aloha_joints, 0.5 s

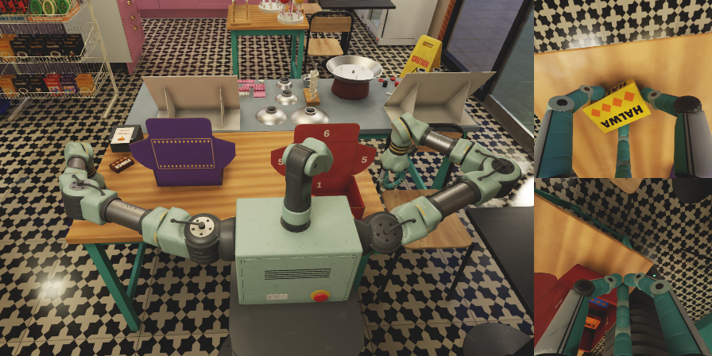R joints 124 72 -116 119 -114 111 9, 384 -378 135, 0 0 -100, -100 0 0, 4, tips 0 -10 147, 9 5 146, -8 5 147. L joints 96 72 -109 55 -110 96 -22, 439 668 15, 0 1 -100, 91 41 0, 58, tips 0 36 146, 34 -18 146, -33 -18 146. Torso joints 245. Base. Camera -504 98 985, 74 -4 -67, -5 -100 1
[1.680, 1.249, -1.907, 0.960, -1.918, 1.672, -0.392, 0.41, 0.000, 0.036, 0.146, 0.034, -0.018, 0.146, -0.033, -0.018, 0.146, 2.172, 1.250, -2.019, 2.076, -1.985, 1.943, 0.155, 0.03, 0.000, -0.010, 0.147, 0.009, 0.005, 0.146, -0.008, 0.005, 0.147, 0.245, 0.000, 0.000, 0.000]

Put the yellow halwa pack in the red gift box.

[1.917, 1.259, -1.947, 1.015, -2.086, 1.926, -0.465, 0.31, 0.000, 0.031, 0.145, 0.021, -0.013, 0.143, -0.021, -0.013, 0.143, 2.172, 1.251, -2.019, 2.076, -1.985, 1.943, 0.155, 0.03, 0.000, -0.010, 0.147, 0.009, 0.005, 0.147, -0.009, 0.005, 0.147, 0.245, 0.000, 0.000, 0.000]
